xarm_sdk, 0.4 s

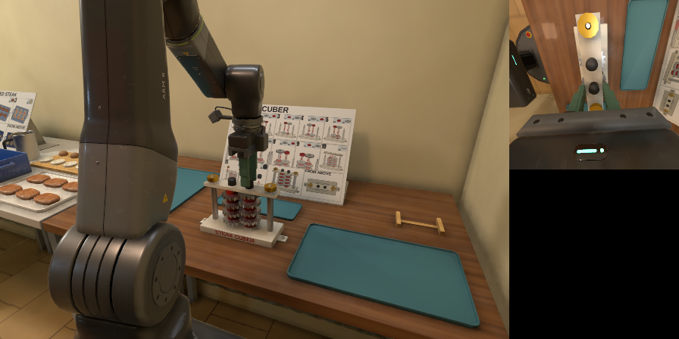R 459 14 152, 0 0 -100, 100 2 0, 32. Base. Camera -153 -271 443, 85 37 -37, 40 -92 -1
arm.set_servo_cartesian([458.6, 14.2, 152.4, 180.0, 0.0, 91.0])
arm.set_gripper_position(246)
base.move(0.0, 0.0, 0.0)

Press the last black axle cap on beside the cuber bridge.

arm.set_servo_cartesian([459.0, 14.2, 160.9, 180.1, 0.0, 91.0])
